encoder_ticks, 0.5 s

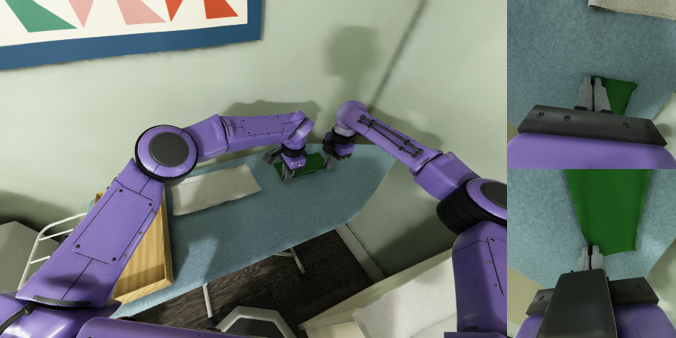R joints 92 31 86 62 -53 -107 -50, 632 -223 893, 0 0 -100, 91 42 0, 7. L joints 107 -8 59 55 99 89 142, 559 -67 893, 0 -1 -100, 91 42 0, 6. Torso joints 689. Base. Camera 125 8 1403, 67 7 -74, 10 -99 0
3093,2401,3026,2756,1445,833,1480,7,3267,1957,2715,2668,3173,3058,3660,6,689,0,0,2048

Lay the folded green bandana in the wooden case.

3097,2387,3026,2733,1452,826,1474,7,3267,1953,2714,2650,3174,3071,3642,7,688,0,0,2048
